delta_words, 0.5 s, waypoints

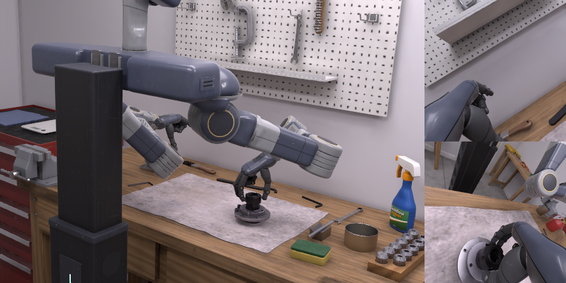R 154 595 1600, 1 100 0, -99 1 -15, 54, tips 15 12 124, 24 81 125, 6 81 126, -10 40 66, -22 39 59. L -80 517 1981, 52 78 33, -55 61 -57, 69, tips 15 10 123, 15 -104 124, 6 -43 75, -10 -41 67, -21 -39 59. Base. Camera 677, 1 26 97, 100 -4 0

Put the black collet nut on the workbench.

R right 2 near 1 cw 62 close 1t499499500i500500500m500499500r500500500l500500500 L right 1 up 1 near 1 tipaway 0 open 1t500500500i500500500m500500500l500500500 B500500500
